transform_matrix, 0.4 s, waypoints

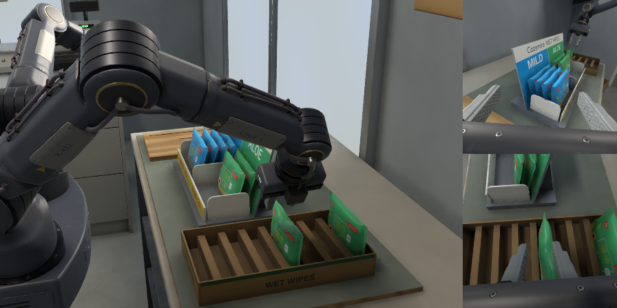R 540 -173 146, 4 59 -80, 100 0 5, 34. L 441 456 203, 46 -87 -19, -88 -47 0, 110. Base. Camera 234 -1009 611, 23 90 -38, 97 -25 -2
right matrix: -0.028 0.999 0.041 0.540 0.804 -0.001 0.595 -0.173 0.594 0.049 -0.803 0.146; gripper: 0.034
left matrix: 0.092 -0.884 0.459 0.441 -0.170 -0.468 -0.867 0.456 0.981 0.001 -0.193 0.203; gripper: 0.110
base: 0.000 0.000 0.000

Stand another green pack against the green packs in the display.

right matrix: -0.028 0.999 0.043 0.544 0.806 -0.003 0.592 -0.181 0.591 0.051 -0.805 0.144
left matrix: 0.091 -0.884 0.459 0.441 -0.170 -0.468 -0.867 0.456 0.981 0.001 -0.193 0.203
